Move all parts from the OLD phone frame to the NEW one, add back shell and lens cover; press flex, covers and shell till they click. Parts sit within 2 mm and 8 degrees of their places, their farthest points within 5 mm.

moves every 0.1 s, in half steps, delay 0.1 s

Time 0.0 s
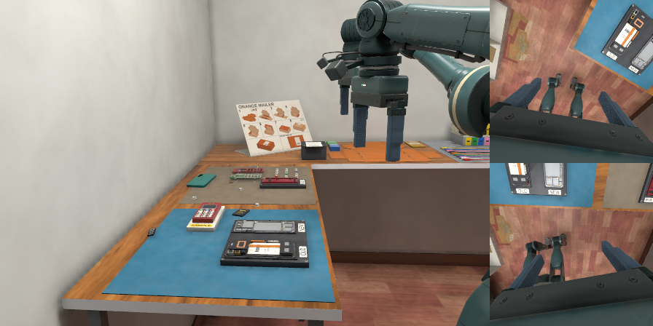C515 R569532499501600500487500599110e627482546 L551536408500600500486500599110e590498347

hold
B500499500
B501497501
B503494502
B504490502
B505487503
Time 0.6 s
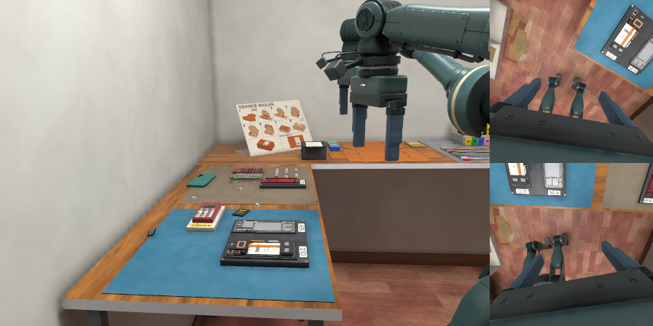C515 R568532500501600500487500599110e626482547 L550536409500600500486500599110e590498348

B506484504
B507481505
B508478505
B509476506
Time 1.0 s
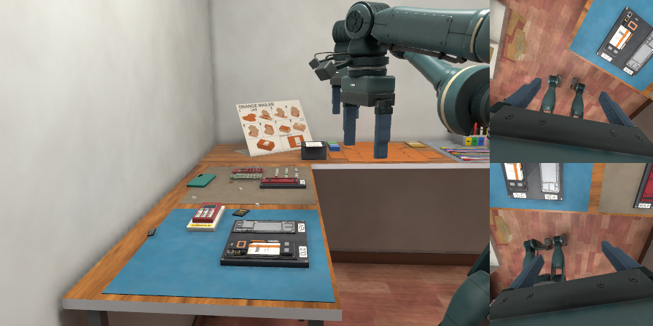C515 R564532506501600500486500599110e621482553 L547536414500600500485500599110e587498353

B510474507
B511471507
B511469507
B512467508
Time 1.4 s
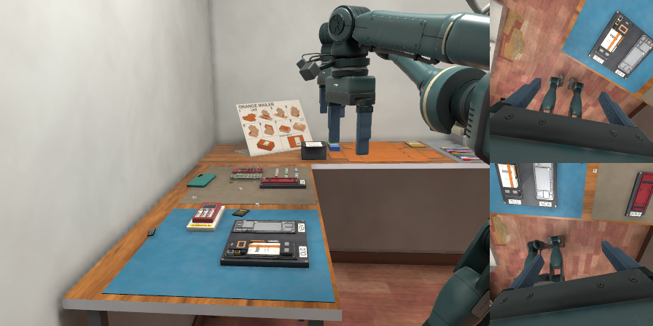C515 R558532513501600500484500599110e613482563 L542536421500600500483500599110e583498362

B513466509
B514464509
B514464509
B514463509
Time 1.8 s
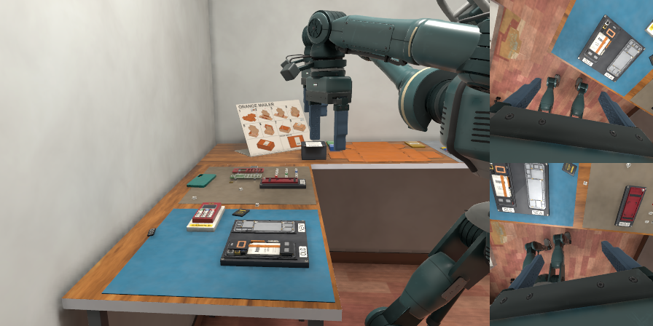C515 R547532526501600500481500598110e602482576 L534536433500600500480500598110e577498374

B514462510
B514461510
B515461509
B515462509
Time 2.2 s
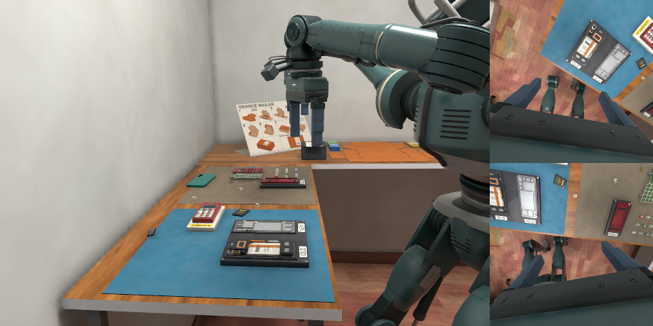C515 R535532538501600500478500598110e589482590 L525536445500600500477500597110e570498388

B514462510
B514463510
B514464509
B513465508
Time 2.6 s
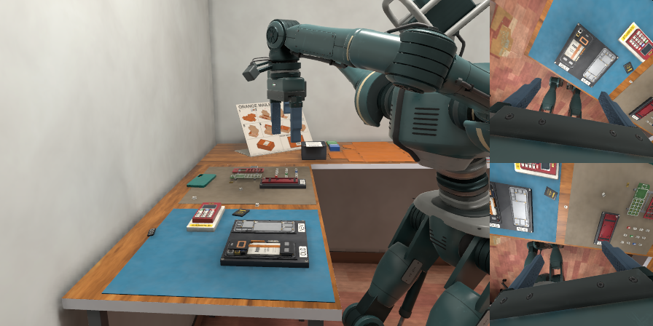C515 R524532550501600500475500597110e576482604 L516536457500600500475500597110e563498401

B512466508
B512468508
B512470508
B511472507
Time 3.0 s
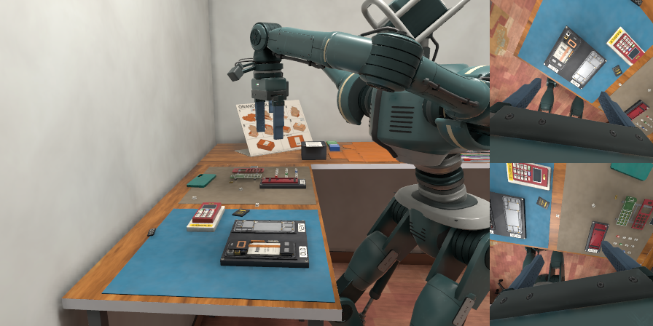C515 R513532561501600500473500596110e564482615 L508536468500600500472500596110e556498412

B510474506
B508477506
B507480505
B507482504
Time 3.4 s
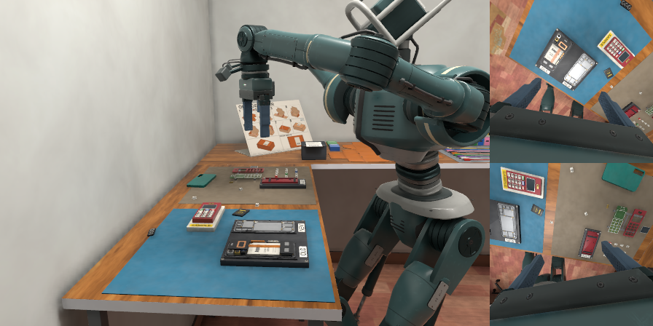C515 R504532569501600500471500596110e554482624 L501536475500600500470500595110e550498421

B506485504
B504488503
B503491502
B502495501
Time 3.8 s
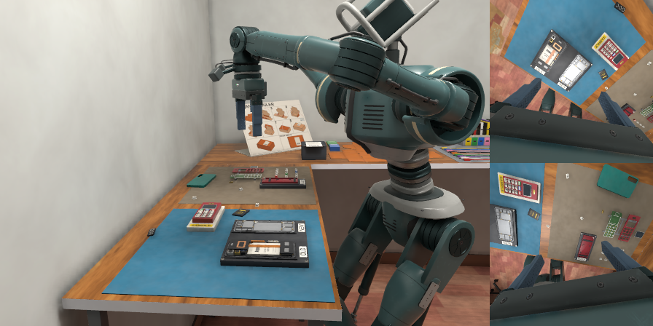C515 R499532573501600500470500595110e548482629 L497536480500600500469500595110e547498426

hold
hold
hold
hold
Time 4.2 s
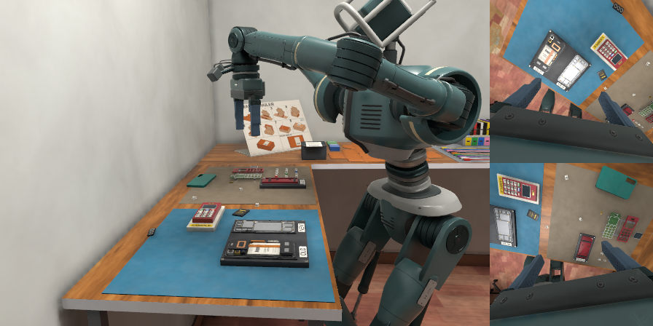C515 R498532574501600500470500595110e547482630 L497536480500600500469500595110e546498427

hold
R501496494 L500500496500498500500
R502496486 L501504490500494500500
R501514472 L500524482500490500500
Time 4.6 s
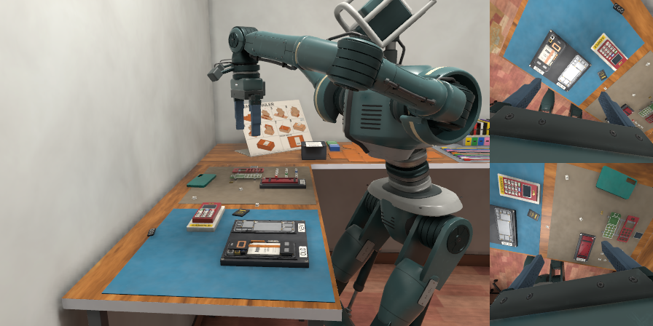C515 R499531573501600500470500595110e547481630 L497536480500600500468500595110e546498427

R502538462 L499544474500484500500
R502560452 L500562466500480500500
R502572446 L502572462500480500500
R504576448 L502580462500478500500
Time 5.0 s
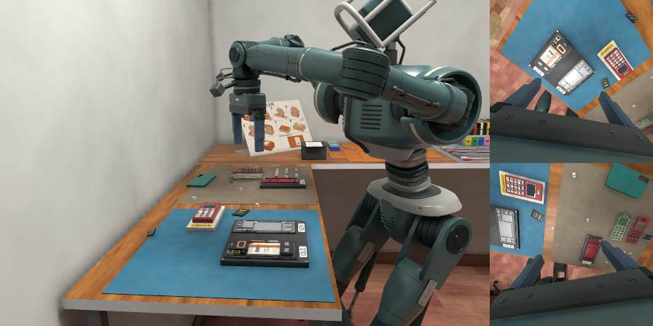C515 R499541564501600501470500595110e543479625 L497547474500600500456500590110e548503422

R503572458498500502500 L500582462500478500500
R501562470 L500584462500478500500
R502550482 L502586462500478500500
R501528492 L502584466500480500500
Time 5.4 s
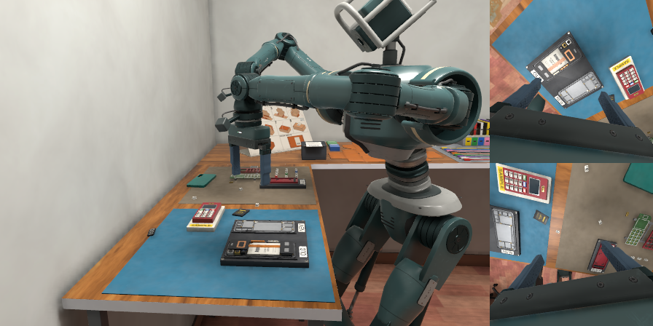C515 R500556556500600500470500595110e535477618 L497565465500600500442500581110e550512414

R500508498 L501574472500484500500
L500558480500488500500
L499544488500492500500e505512494
L501526494e505504494
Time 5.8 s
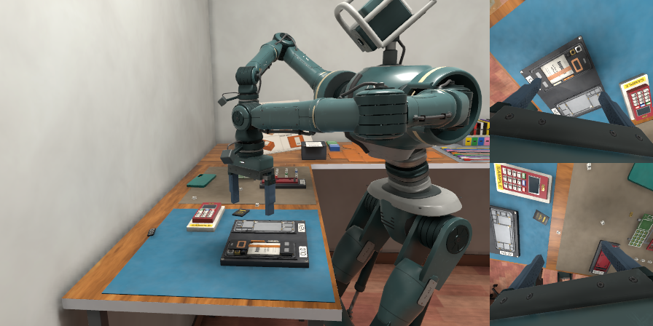C515 R500558555500600500470500595110e534478617 L497580460501600500433500574110e553520410

L500508498
L500502500
hold
hold
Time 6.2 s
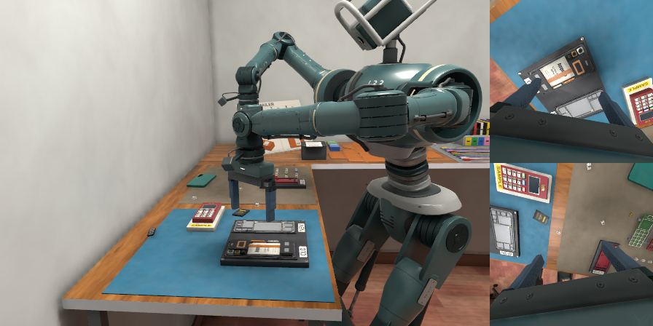C515 R500558555500600500470500595110e533477617 L497583459500600500432500573110e553520410

hold
L500500500
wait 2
L498498500500494500460
L494496497500484500460
L486506496500472502460
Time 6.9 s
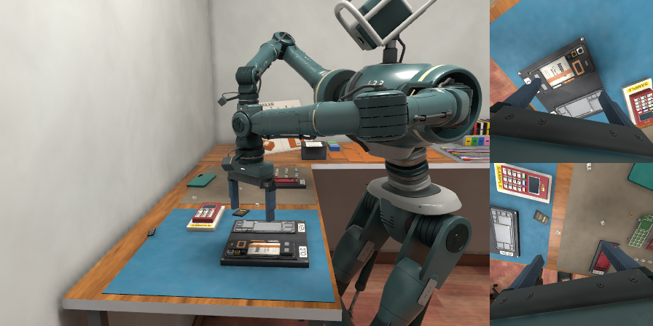C515 R500558555500600500470500595110e533477617 L497583459500600500432500573110e553520410

L482520496500460502460
L478534496500448500463
L474542495500444500500
L479544494500446500500
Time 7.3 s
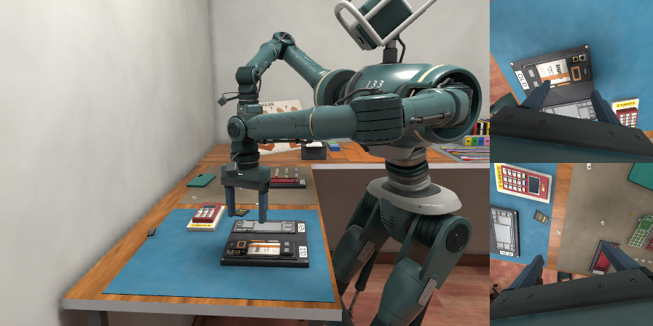C515 R500558555500600500470500595110e533477617 L494585458500600500416500554077e551523412

L480542496500452500500
L486538496500466502500
L492530497500482502500
L496520500500492500500
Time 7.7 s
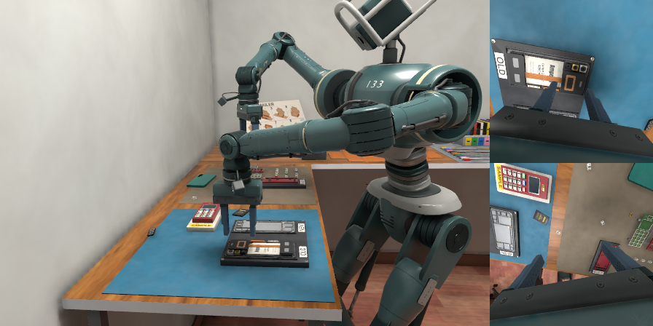C515 R500558555500600500470500595110e533477617 L489596457500600499401500516053e549527415

L498508500
L500502500
hold
hold
hold
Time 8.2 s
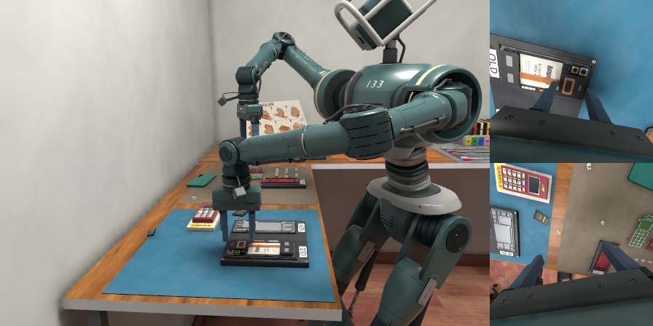C515 R500558555500600500470500595110e533477617 L489599457500600499401500513053e549529415

hold
L500506500
L500510500
L500512500
L500512500
L500510500
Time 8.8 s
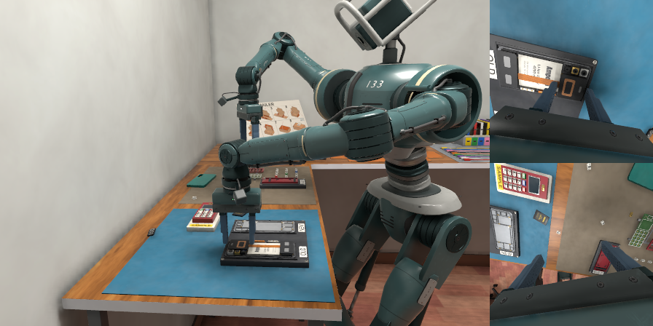C515 R500558555500600500470500595110e533477617 L489600457500600499401500513053e549530415

L500506500
hold
hold
L500500500500500500497
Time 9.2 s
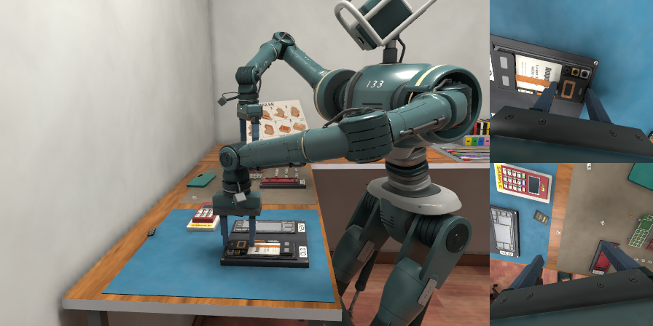C515 R500558555500600500470500595110e533477617 L489602457500600499401500513053e549530416

hold
L500500500500500500497
hold
L500500500500500500497
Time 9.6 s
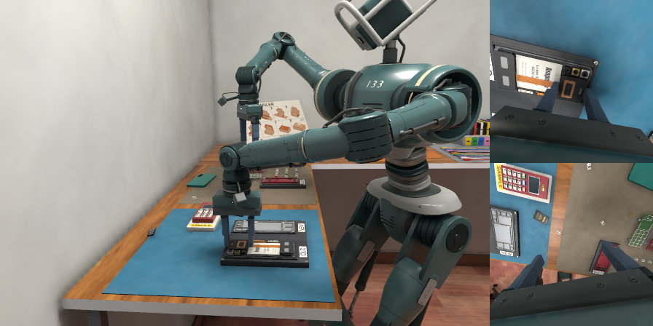C515 R500558555500600500470500595110e533477617 L489602457500600499401500513047e549530416

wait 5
L500488500
L500476502
L497474508
L496482518
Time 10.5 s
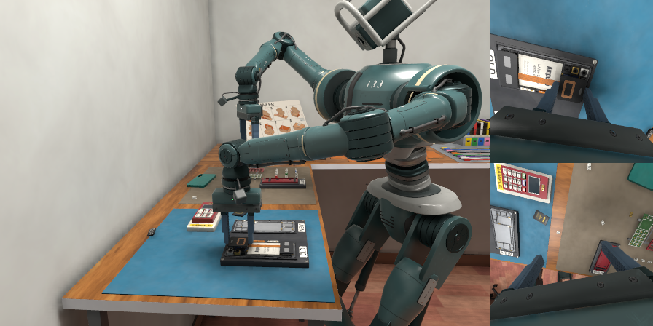C515 R500558555500600500470500595110e533477617 L489599457500600499401500513047e549529415

L492488533
L491492547
L488498553
L488504553
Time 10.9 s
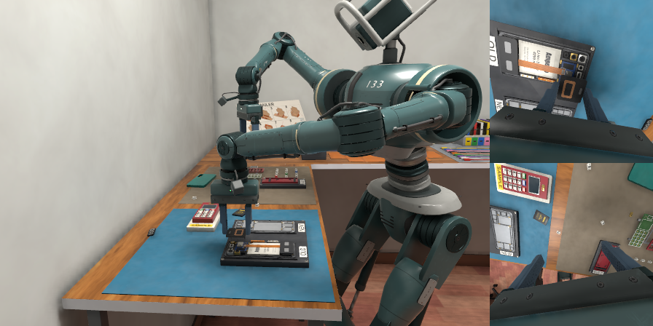C515 R500558555500600500470500595110e533477617 L487596463500600499401500513047e546528419

L491512539
L495514524
L499512510
L500508502
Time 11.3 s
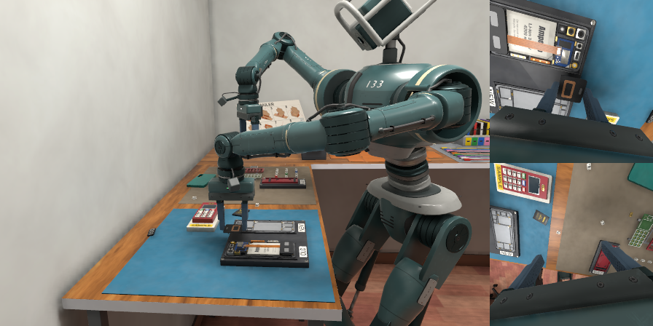C515 R500558555500600500470500595110e533477617 L485598473500600499401500513047e542530426

L500504500
hold
L500500500
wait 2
L500506500500500500496
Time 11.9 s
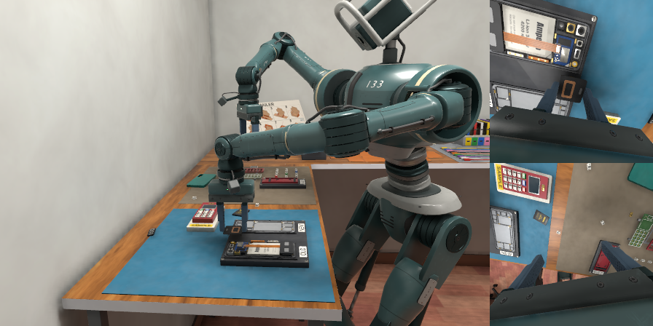C515 R500558555500600500470500595110e533477617 L485599473500600499401500513047e542530426

L500512500500500500509
L500516500
L500514500
L500510500
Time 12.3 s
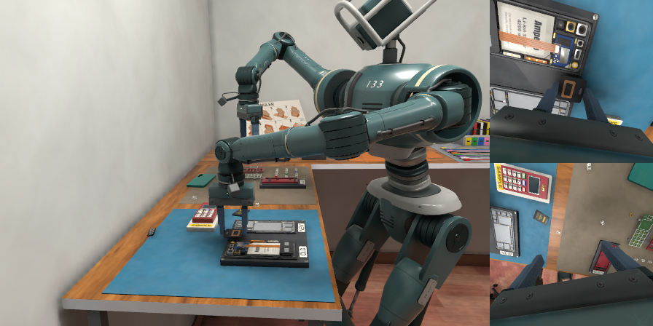C515 R500558555500600500470500595110e533477617 L485601473500600499401500513047e542531427

L500508500
hold
hold
hold
L500500500500500500510
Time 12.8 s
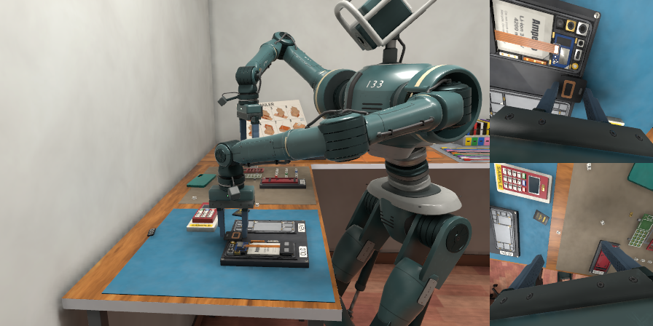C515 R500558555500600500470500595110e533477617 L485603473500600499401500513047e542532427

L500500500500500500505
hold
hold
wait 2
L500488500
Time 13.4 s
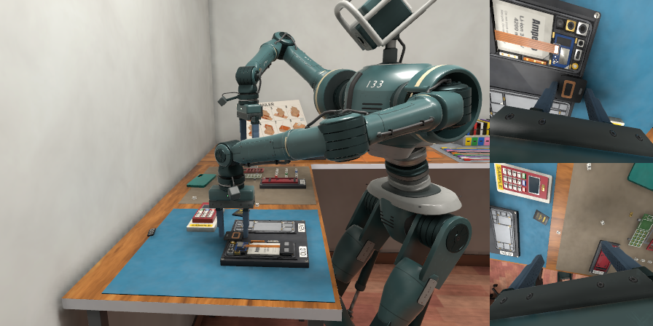C515 R500558555500600500470500595110e533477617 L485603473500600499401500513052e542532427

L502476500
L509474495
L517480488500500500485
L533484476
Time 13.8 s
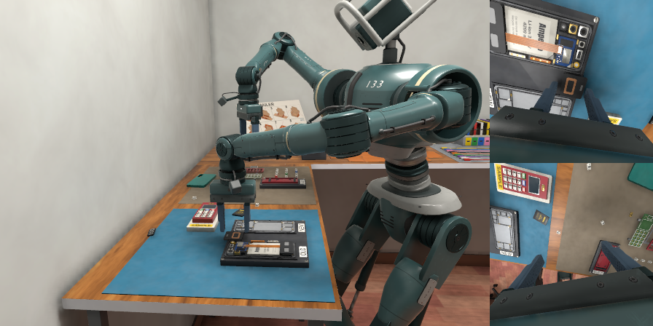C515 R500558555500600500470500595110e533477617 L487599472500600499401500513052e542530426

L548486467
L559488458e539482442
L568492451
L572496450
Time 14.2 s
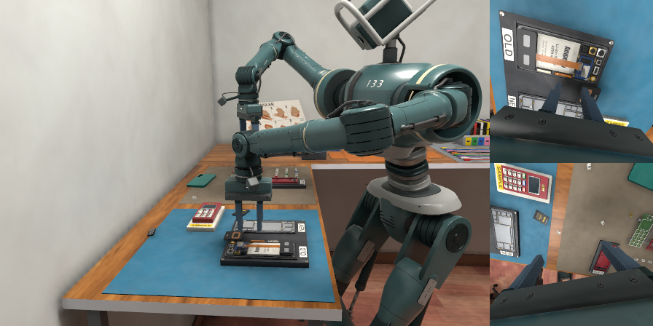C515 R500558555500600500470500595110e533476617 L497596465499600499401500513037e549527415

L572500452
L563502457
L555506462
L539512472
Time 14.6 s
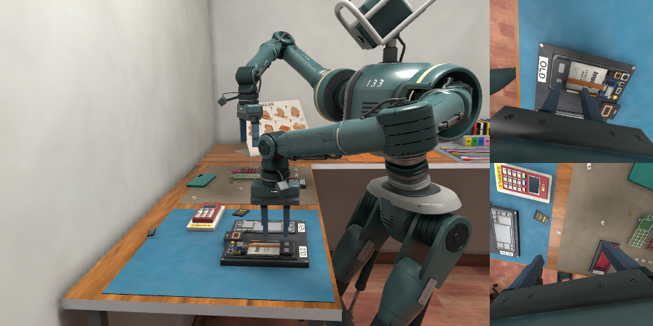C515 R500558555500600500470500595110e533476617 L512596454499600499401500513037e561526402

L522516484
L511512495
L502506498
L500504500
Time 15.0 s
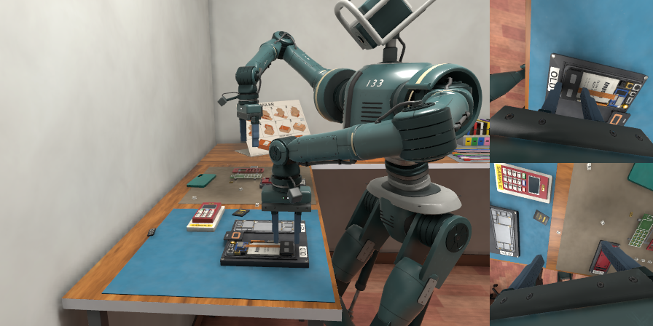C515 R500558555500600500470500595110e533476617 L517598451500600499401500513037e567527398

L500502500
hold
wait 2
Re504510500 L500504500
L500510500
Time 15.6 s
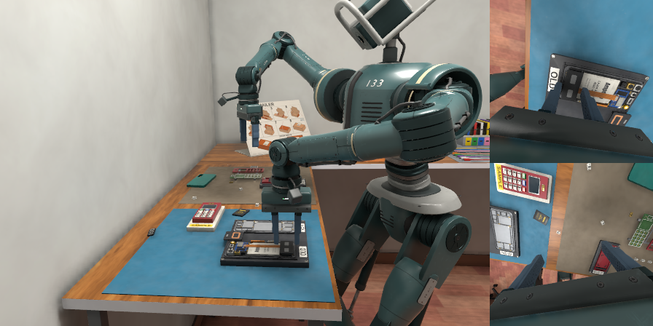C515 R500558555500600500470500595110e533476617 L517599451500600499401500513037e567527398

L500510498
L498510500
L500510500
L500506500
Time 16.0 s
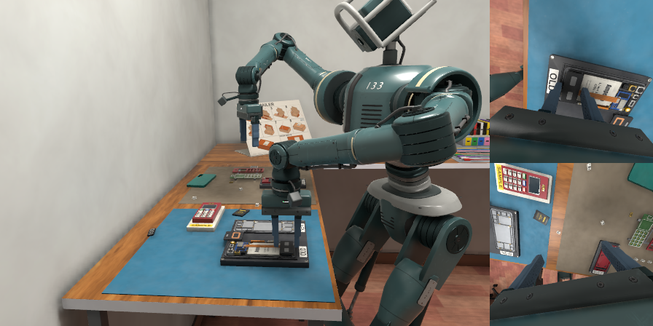C515 R500558555500600500470500595110e534477617 L517601451500600499401500513037e567529398

hold
hold
L500500500500500500497
hold
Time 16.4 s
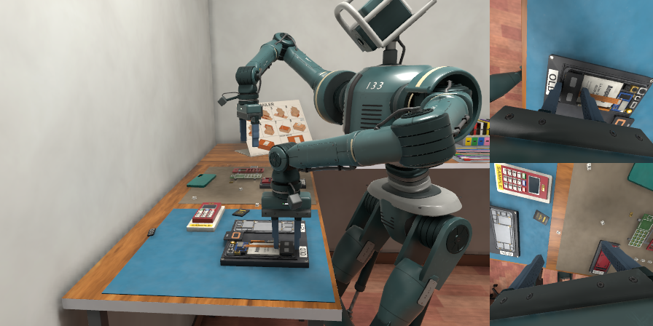C515 R500558555500600500470500595110e534477617 L517602451500600499401500513037e566529398

L500500500500500500497
hold
L500500500500500500497
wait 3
L500488500
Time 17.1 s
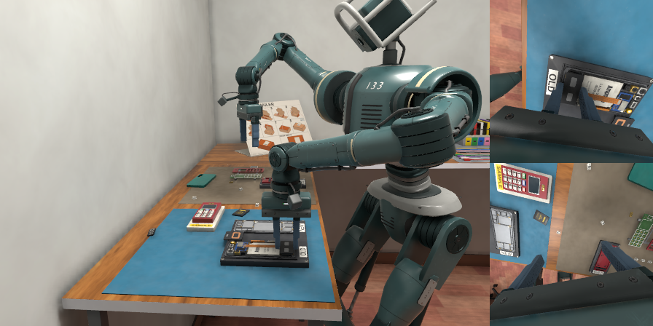C515 R500558555500600500470500595110e534477617 L517602451500600499401500513031e566529398

L500476502
L505474509
L512478517
L520484535
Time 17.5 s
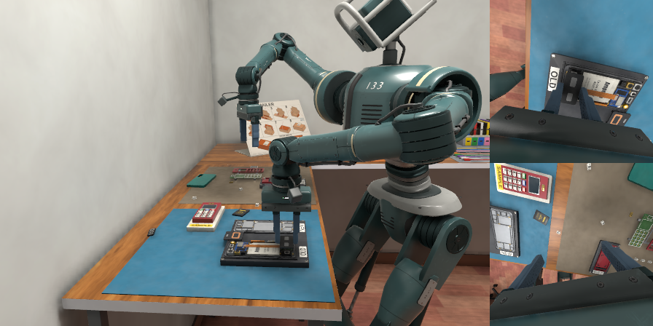C515 R500558555500600500470500595110e534477617 L517598452500600499401500513031e567527398

L529492550
L534500556
L532504554
L524512539
